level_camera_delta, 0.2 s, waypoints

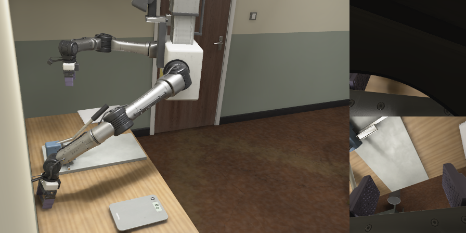R -503 650 1710, 0 100 0, -15 0 99, 94. L -500 1009 1197, -26 95 -17, -54 0 84, 94. Base. Camera 1877, 3 43 90, 100 -7 0

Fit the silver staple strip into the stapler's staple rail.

R500500500 L500500500500500500482 B500500500
